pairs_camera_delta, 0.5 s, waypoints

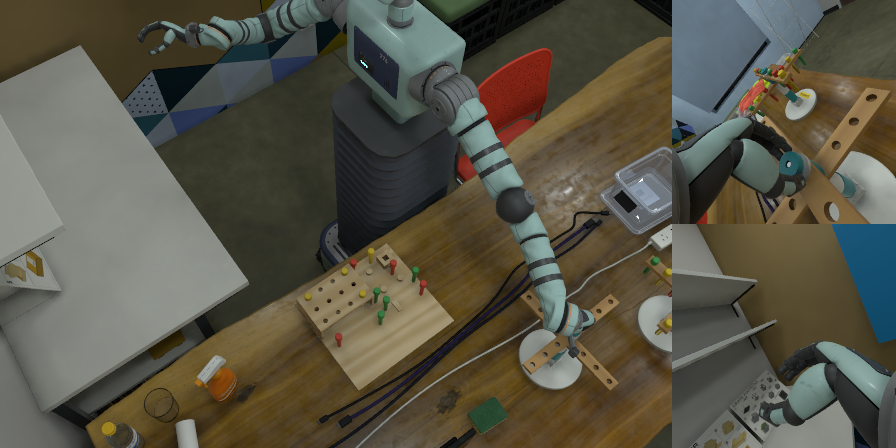R -516 -490 1718, -80 60 -6, -59 -76 28, 42, tips 13 12 104, 18 67 105, 3 67 105. L 617 275 1627, 3 50 87, -90 40 -20, 30, tips 13 -18 104, 18 -61 105, 3 -61 105. Base. Camera 1809, -3 -50 -87

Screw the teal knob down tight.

R: position x=+0 y=+1 z=+0 grip=+1 index index_x=+0 index_y=+0 index_z=+0 middle middle_x=+0 middle_y=+0 middle_z=+0 | L: position x=+0 y=+1 z=+0 rotation rx=+0.4 ry=+5.7 rz=+9.9 grip=-20 thumb thumb_x=+1 thumb_y=-11 thumb_z=-2 index index_x=+0 index_y=+9 index_z=-1 middle middle_x=+1 middle_y=+5 middle_z=-1 | base forward=+0 left=+0 turn_left=+0.0
